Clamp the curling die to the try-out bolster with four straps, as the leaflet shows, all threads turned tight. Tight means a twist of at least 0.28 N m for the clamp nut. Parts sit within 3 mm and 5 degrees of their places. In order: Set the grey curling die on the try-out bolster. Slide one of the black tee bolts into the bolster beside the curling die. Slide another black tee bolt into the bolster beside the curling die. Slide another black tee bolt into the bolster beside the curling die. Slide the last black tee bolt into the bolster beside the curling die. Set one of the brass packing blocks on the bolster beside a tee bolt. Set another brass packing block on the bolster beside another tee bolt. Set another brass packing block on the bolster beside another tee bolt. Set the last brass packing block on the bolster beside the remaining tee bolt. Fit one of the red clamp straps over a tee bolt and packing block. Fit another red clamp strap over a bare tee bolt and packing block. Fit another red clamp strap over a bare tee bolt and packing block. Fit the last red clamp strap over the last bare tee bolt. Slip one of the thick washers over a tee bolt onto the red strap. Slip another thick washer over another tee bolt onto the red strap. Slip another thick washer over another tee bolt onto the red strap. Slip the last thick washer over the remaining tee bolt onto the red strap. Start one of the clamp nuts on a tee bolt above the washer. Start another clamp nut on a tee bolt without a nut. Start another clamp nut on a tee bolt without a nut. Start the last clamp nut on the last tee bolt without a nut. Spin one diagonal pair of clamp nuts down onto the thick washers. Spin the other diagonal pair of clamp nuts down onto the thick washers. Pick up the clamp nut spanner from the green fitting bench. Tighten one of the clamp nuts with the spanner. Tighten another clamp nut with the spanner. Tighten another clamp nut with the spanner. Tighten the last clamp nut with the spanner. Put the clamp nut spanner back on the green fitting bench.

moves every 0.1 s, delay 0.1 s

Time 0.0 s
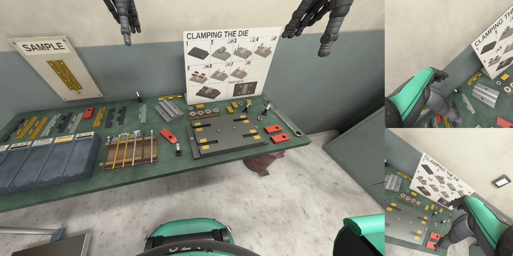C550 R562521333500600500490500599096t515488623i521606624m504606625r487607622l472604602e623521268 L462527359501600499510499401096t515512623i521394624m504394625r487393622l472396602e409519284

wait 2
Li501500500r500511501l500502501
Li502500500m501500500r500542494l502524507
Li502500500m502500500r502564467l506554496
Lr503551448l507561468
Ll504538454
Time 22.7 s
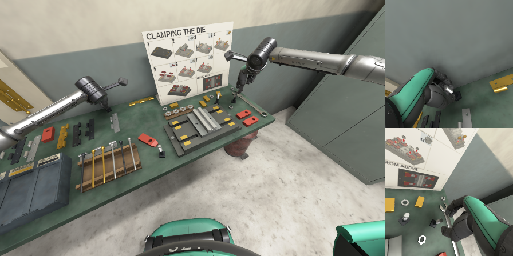C550 R560585389500600501523499597030t515524624i523569625m507569625r490540566l478539560e602526294 L403598369482597518567526430004t515465625i524441626m506449625r490459566l479461560e392557264

Lt501493497i499504498m500503498r500500498l500499498
Lt502490496i498505497m500505497r500500497l501500497
L500498500t502490496i498506498l501499497
L502492499i499507498m500503499r500500497l501499497
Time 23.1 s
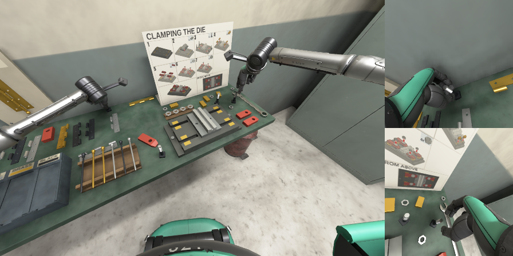C550 R560585389500600501523499597030t515524624i523569625m507569625r490540566l478539560e602526294 L403598369482597518567526430001t515462624i524442625m506452624r490459565l479461558e392557264

L505485498m500501500r500500497e497493501
Re500495499 L511478495500501500500m500502499l500500498
L521472490500502500500t501492498r500500497l500500498
L532469485500503500500
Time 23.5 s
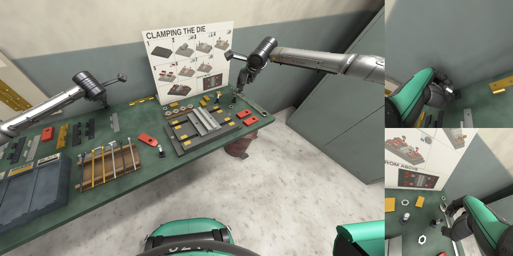C550 R560585389500600500523499597030t515524624i523569625m507569625r490540566l478539560e602526293 L406593368482597518566526430000t515462623i524442626m506453624r491460561l479460555e391555264

L543473480500504500500r499500497l500499498
L550480477500505500500
L554488475500506499500t502491497i498507497m499503499r500499498l500499498
L556494474499506499500e510503511
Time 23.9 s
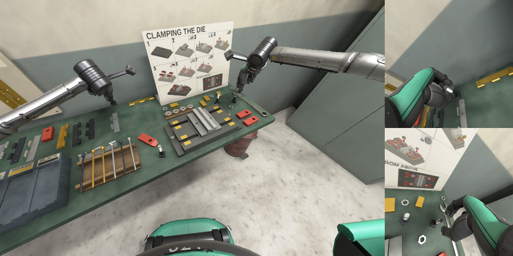C550 R560585389500600501523499597030t515524624i523569625m507569625r490540566l478539560e602525294 L422582360483596520562527426000t515462624i524442625m506453623r490460558l479459553e392554266

L557497474499506500500e514504515
L557498474500506500500r500499499e517506517
L558500474500506500500e521509519
L556501474499505500500e525509520
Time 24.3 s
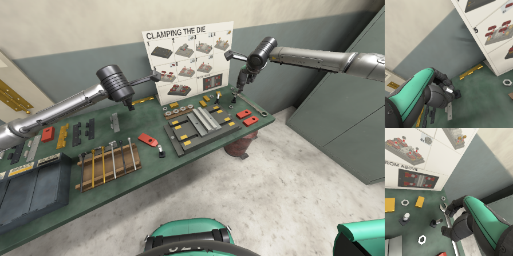C550 R560585389501600501523499597030t515524624i523569625m507569625r490540566l478539560e602525294 L446580350485596522555526421000t515462624i524442625m506454623r490459557l478459551e397556271

L554504475499505499500r499499499e528510519
L550509477500505499500e527511516
L544515479500505500500e525513513
L534519484500504500500e521512508
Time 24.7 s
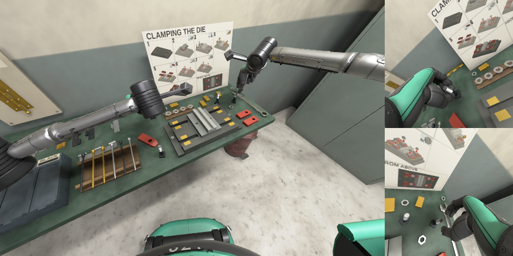C550 R560585389500600501523499597030t515524624i523569625m507569625r490540566l478539560e602525294 L468582339487597523550526417000t515462624i524442625m506454623r490458556l478459551e408560279

L523520489e514511503
L513517494e508508500
L505514497
L501509499499501500500
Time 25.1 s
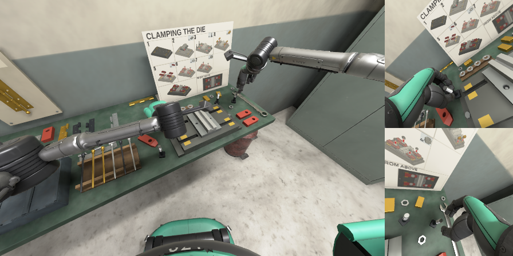C550 R560585389500600501523499597030t515524624i523569625m507569625r490540566l478539560e602525294 L479590334488596523547526416000t515462624i524442625m506454623r490457556l478459551e414564281

L500505500
L500502500
hold
hold
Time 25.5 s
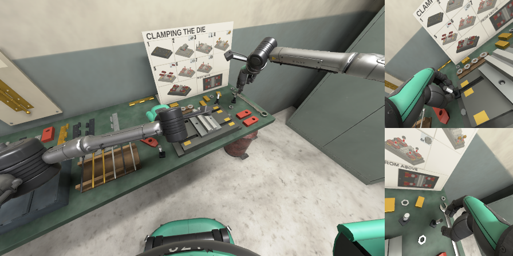C550 R560585389500600501523499597030t515524624i523569625m507569625r490540566l478539560e602525294 L479593334488597523546526415000t515462624i524442625m506454623r490457556l478459551e415566280

hold
hold
R501499499
R501499498
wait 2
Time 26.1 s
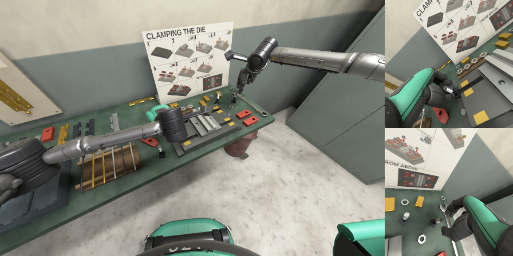C550 R560585388500600501523499597030t515524624i523569625m507569625r490540566l478539560e602525293 L479593334488597523546526415000t515462624i524442625m506454623r490457556l478459551e415566280

hold
L500499500500499499500
L500498500499499499500
L500496500496497497500
L499495500493495495500
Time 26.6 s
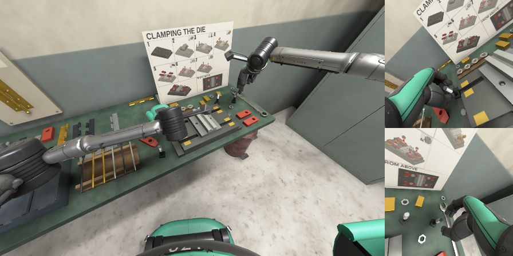C550 R560585388500600501523499597030t515524624i523569625m507569625r490540566l478539560e602525293 L480592334489597521547524415000t515462624i524442625m506454623r490457556l478459551e415566280

L499496501492494493500
L499498501492494493500e501495504
L499501500494496495500
L499503500497498498500
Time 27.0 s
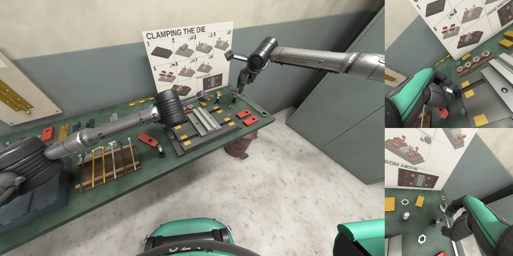C550 R560585388501600501523499597030t515524624i523569625m507569625r490540566l478539560e602525293 L479591334497599510556510418000t515462624i524442625m506454623r490457556l478459551e416565281

L500503500
L501502500
hold
hold
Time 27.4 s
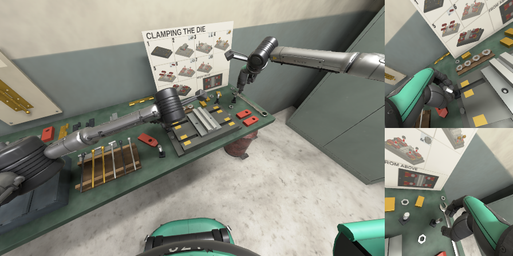C550 R560585388500600501523499597030t515524624i523569625m507569625r490540566l478539560e602525293 L480593334498600508557508418000t515462624i524442625m506454623r490457556l478459551e416565281

Lt503491497i498508497
hold
hold
hold
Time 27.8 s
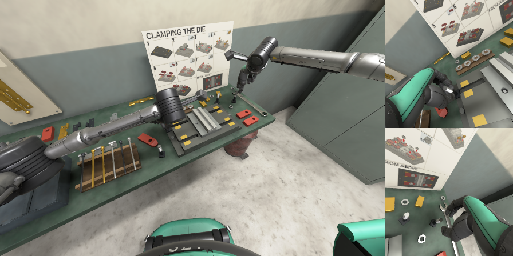C550 R560585388500600501523499597030t515524624i523569625m507569625r490540566l478539560e602525293 L480593334498600508557508418000t515462624i523442625m506454623r490457556l478459551e416565281

L499498499
L499497499
L500496500
L502497501
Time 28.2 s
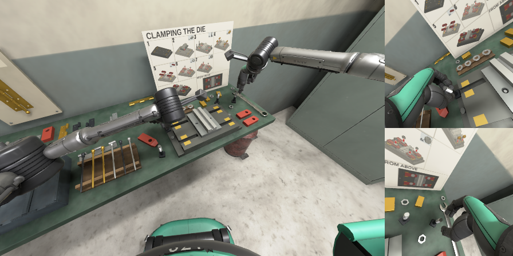C550 R560585388500600501523499597030t515524624i523569625m507569625r490540566l478539560e602525293 L479592334498600508557508418000t516462624i523442625m506454623r490457556l478459551e416565281

L503498502
L505499502500499500500
L506500503
L506501503
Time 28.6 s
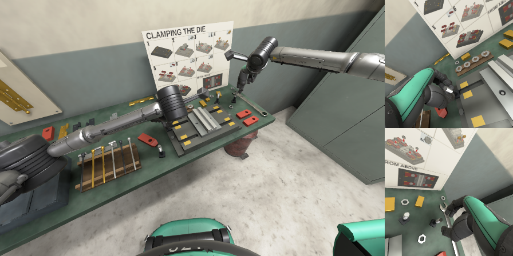C550 R560585388501600501523499597030t515524624i523569625m507569625r490540566l478539560e602525293 L481591335498600508557508418000t515462624i523442625m506454623r490457556l478459551e417565282

L505501502
L503501501
hold
hold
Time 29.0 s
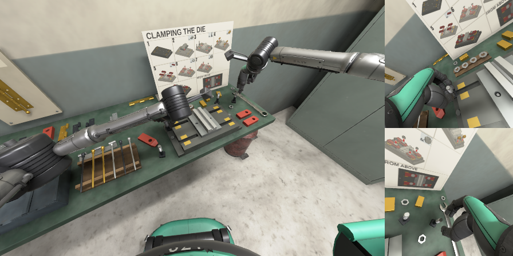C550 R560585388500600501523499597030t515524624i523569625m507569625r490540566l478539560e602525293 L483592336497600508557508418000t516462624i523442625m506455623r490457556l478459551e419565283

hold
L499499499
L497499498
L495499497
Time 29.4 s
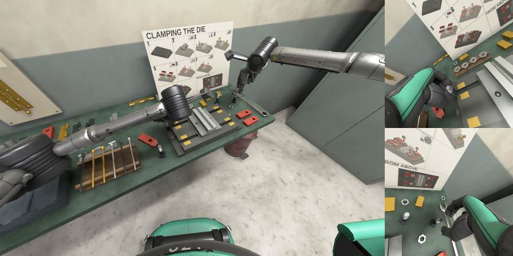C550 R560585388500600501523499597030t515524624i523569625m507569625r490540566l478539560e602525293 L482592335498600508557508418000t516462624i523442625m506455623r490457556l478459551e419565283

L493499497
L494500497
L496501497
L497501498
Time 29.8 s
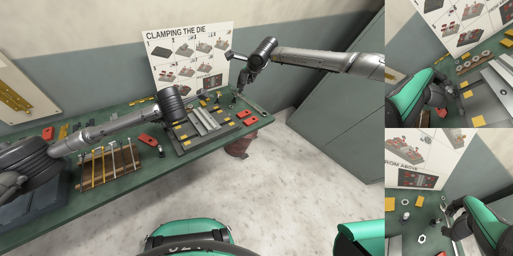C550 R560585388500600501523499597030t515524624i523569625m507569625r490540566l478539560e602525293 L480592334498600508557508418000t516462624i523442625m506455623r490457556l478459551e417565282

L499501499
Lt501491497
hold
hold
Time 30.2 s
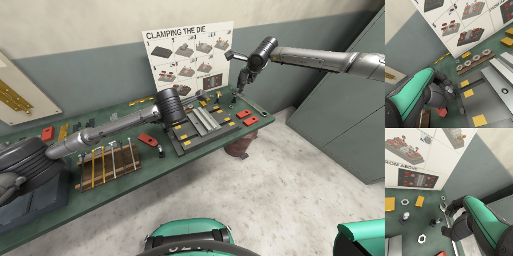C550 R560585388500600501523499597030t515524624i523569625m507569625r490540566l478539560e602525293 L479593334498600508557508418000t516462624i523442625m506455623r490457556l478459551e416566281

L499499500500501499500
L499497500500502498500
L499496499500505495500e488497495
L498496499500509492500
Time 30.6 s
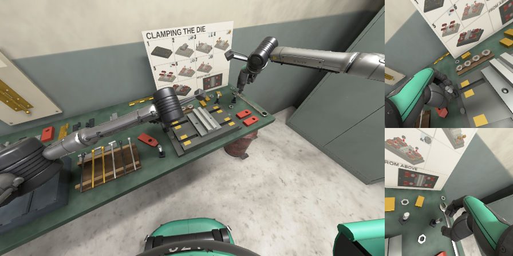C550 R560585388500600501523499597030t515524624i523569625m507569625r490540566l478539560e602525293 L479592334500600508556507417000t516462624i523442625m506455623r490457556l478459551e415566281

L497497500500510490500
L497499500500510490500
L498501500500508492500
L499503499
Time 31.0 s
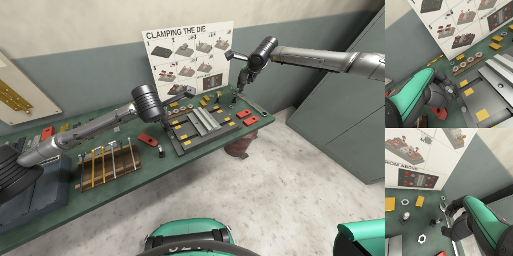C550 R560584388500600501523499597030t515524624i523569625m507569625r490540566l478539560e602525293 L479591334514599507544500410000t516462624i523442625m506455623r490457556l478459551e408565275

L500503500500502498500
L501503500
hold
hold
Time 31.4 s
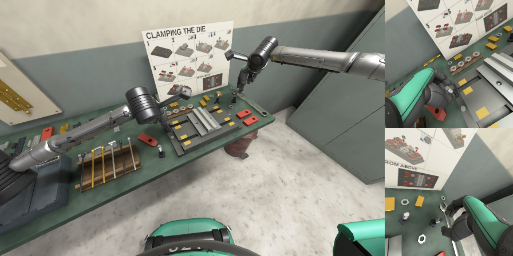C550 R560585388500600501523499597030t515524624i523569625m507569625r490540566l478539560e602525293 L479593334517598506541499409000t516462624i523442625m506455623r490457556l478459551e405566273

hold
L500498500500498500500
L500498500500496500500
L500497500500495500500
L500496499500494500500
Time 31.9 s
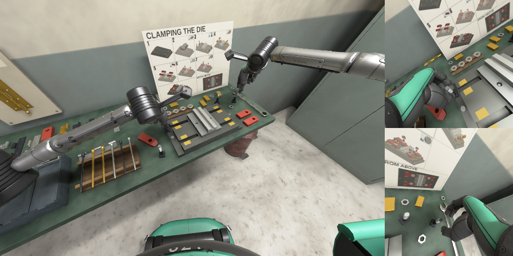C550 R560585388500600501523499597030t515524624i523569625m507569625r490540566l478539560e602525293 L479593334517598507544499410000t516462624i523442625m506455623r490457556l478459551e406566273

L501496500
L503498502500498501500t500491498i499508498
L506500503
L508501503
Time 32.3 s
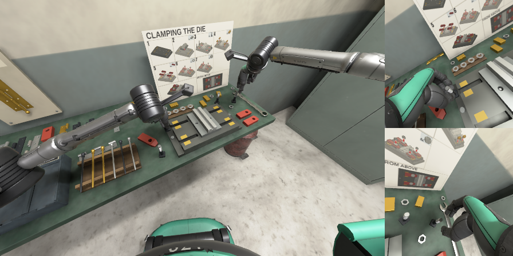C550 R560584388501600501523499597030t515524624i523569625m507569625r490540566l478539560e602525293 L479591334516598508549499413000t516462624i524442625m506455623r490457556l478459551e408566275

L507502503
L504501502t501490496i498509497m500503499
L502501501
hold
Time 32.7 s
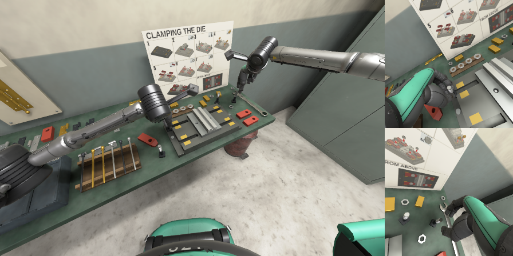C550 R560585388501600501523499597030t515524624i523569625m507569625r490540566l478539560e602525293 L482592335516598507549499413000t515462624i524442626m506455623r490457556l478459551e410567277

L501499500
hold
hold
L498499499
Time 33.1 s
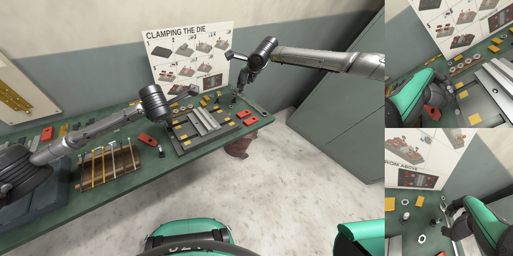C550 R560585388500600501523499597030t515524624i523569625m507569625r490540566l478539560e602525293 L482592336516598508549499413000t516463624i524443626m506456623r490457556l478459551e411567277

L497498498
L495498497
L494499496
L494500496
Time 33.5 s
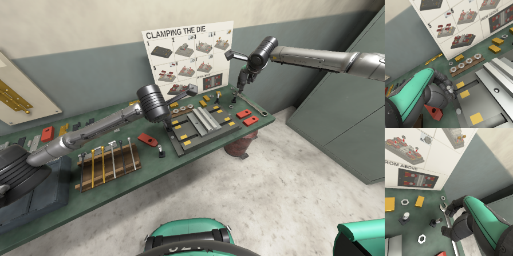C550 R560585388500600501523499597030t515524624i523569625m507569625r490540566l478539560e602525293 L481592335516598508549499413000t515463624i524443626m506456623r490457556l478459551e410567276

L495501497
hold
L500501499
hold
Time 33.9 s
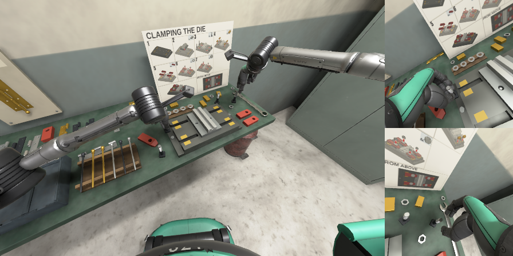C550 R560585388500600501523499597030t515524624i523569625m507569625r490540566l478539560e602525293 L479593334516598508549499413000t515463624i524443626m506456623r490457556l478459551e408567275

hold
hold
L499499500500500499500
L499497500501500498500
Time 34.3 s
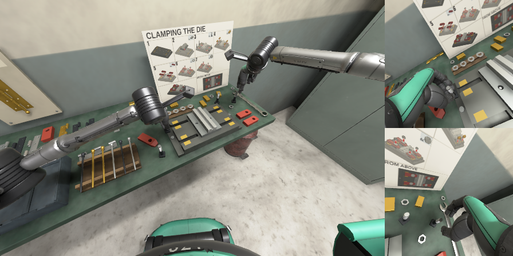C550 R560585388500600501523499597030t515524624i523569625m507569625r490540566l478539560e602525293 L479593334516598508549499413000t515463624i524443626m506456623r490457556l478459551e408567274

L498496500501501496500
L497497499502502495500
L498500499502502495500e490497492
L499502499501502497500
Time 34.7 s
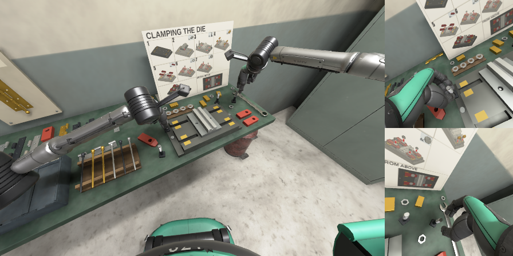C550 R560585388500600501523499597030t515524624i523569625m507569625r490540566l478539560e602525293 L479592334522597509547498412000t515463624i524443626m506456623r490457556l478459551e405567272

L499502500
L500503499
hold
hold
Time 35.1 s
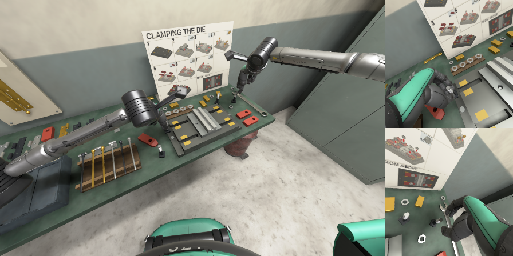C550 R560585388500600501523499597030t515524624i523569625m507569625r490540566l478539560e602525293 L479593334524597510546497411000t515463624i524443626m506456623r490457556l478459551e403567271

hold
L500499500500499500500
L500498500500498500500
L499496500500497500500
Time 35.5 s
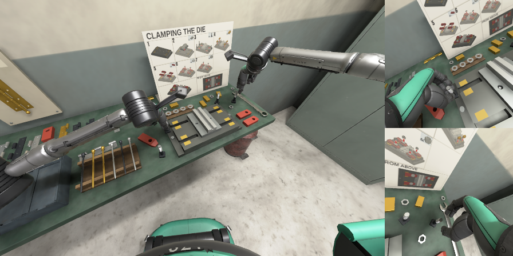C550 R560585388500600501523499597030t515524624i523569625m507569625r490540566l478539560e602525293 L479593334523597510547497412000t515463624i524443626m506456623r490457556l478459551e404567271

L499496500500497500500
L501497501500498500500
L504499502
L506500503
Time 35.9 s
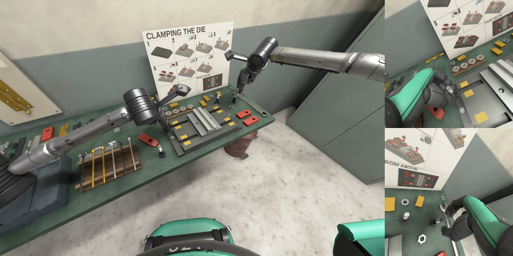C550 R560585388501600501523499597030t515524624i523569625m507569625r490540566l478539560e602525293 L479592334523597511550497413000t515463624i524443626m506456623r490457556l478459551e405567272

L507501504
L507501503
L505501502
hold
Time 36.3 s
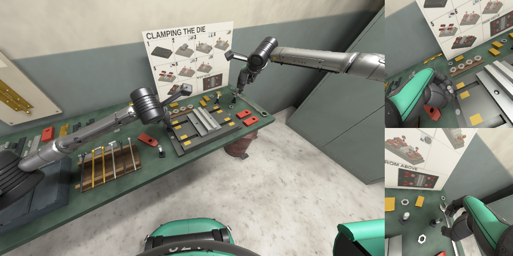C550 R560585388501600501523499597030t515524624i523569625m507569625r490540566l478539560e602525293 L482593335523597510550497413000t516463624i524443626m506456623r490457556l478459551e407568274

L501499501
hold
hold
L499499499
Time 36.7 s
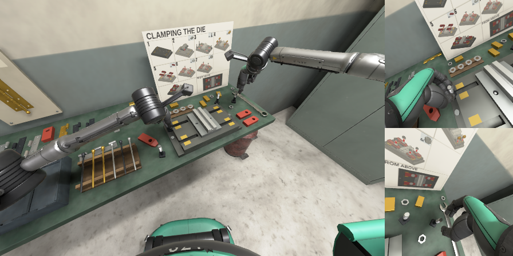C550 R560585388501600501523499597030t515524624i523569625m507569625r490540566l478539560e602525293 L482593336523597510550497413000t516463624i524443626m506456623r490457556l478459551e408568274

L497499498
L495499497
L493498497
L494499496
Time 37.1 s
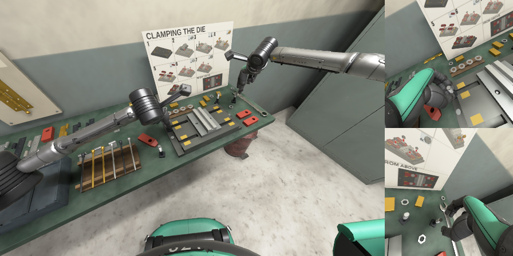C550 R560585388500600501523499597030t515524624i523569625m507569625r490540566l478539560e602525293 L480593335523597511550498413000t515463624i524443626m506456623r490457556l478459551e407568273

L496501497t501490497i498509496
L498502498
hold
L499501499
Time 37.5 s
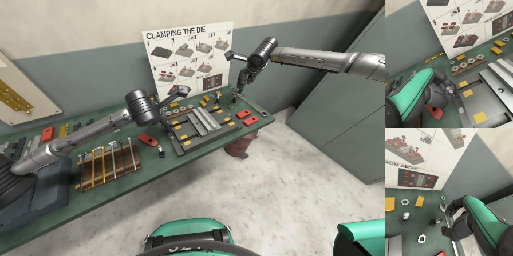C550 R560585388500600501523499597030t515524624i523569625m507569625r490540566l478539560e602525293 L479593334523597511550497413000t515463624i524444625m506456623r490457556l478459551e405568272

hold
hold
hold
L500499500
L500498500500499500500
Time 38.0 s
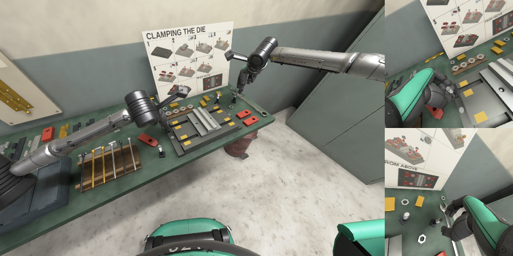C550 R560585388500600501523499597030t515524624i523569625m507569625r490540566l478539560e602525293 L479593334523597511550497413000t515463624i524444625m506456623r490457556l478459551e405568271

L500496500
L500496500
L501497500
L503498501
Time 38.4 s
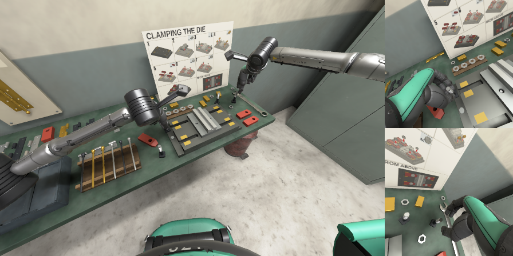C550 R560585388500600501523499597030t515524624i523569625m507569625r490540566l478539560e602525293 L479592334523597511551497414000t515463624i524444625m506456623r490457556l478459551e405568272

L505499503
L507501503
L507502503
L505501502
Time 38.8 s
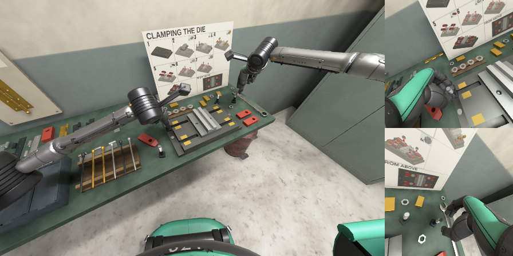C550 R560585388501600501523499597030t515524624i523569625m507569625r490540566l478539560e602525293 L481592335523597511551497414000t515463624i524444625m506456623r490457556l478459551e407568273

hold
hold
L500500500
hold
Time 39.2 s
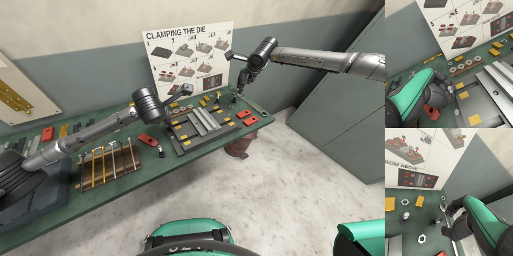C550 R560585388500600501523499597030t515524624i523569625m507569625r490540566l478539560e602525293 L482593336523597511551497414000t516463624i524443625m506457622r490457556l478459551e408568274

hold
L501500501t501489497i498509497m500500501
L502500501
L504499502
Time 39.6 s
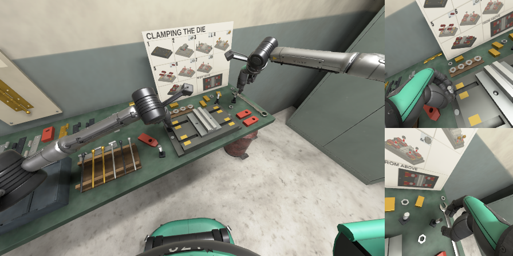C550 R560585388500600501523499597030t515524624i523569625m507569625r490540566l478539560e602525293 L482593336523597511551497414000t516463624i524443625m506457623r490457556l478459551e408568274

L505500503
L505500503
L504500502
hold
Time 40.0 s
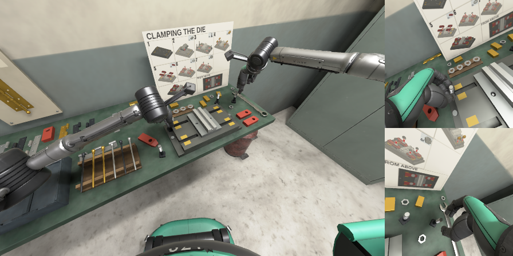C550 R560585388501600501523499597030t515524624i523569625m507569625r490540566l478539560e602525293 L483592337523597510551497414000t516464625i524443625m505458623r490457556l478459551e410568275

L503501502
hold
Lm500497501
hold
